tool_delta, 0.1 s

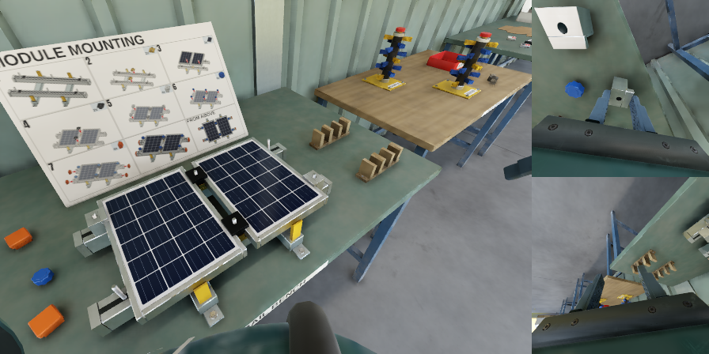R 407 244 270, 8 86 50, -99 1 13, 60. L -733 463 157, 2 96 28, -100 -1 9, 35. Base. Head 8 43. Camera 506, 0 68 73, 100 0 0

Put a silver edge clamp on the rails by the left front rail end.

L496492491500500500465
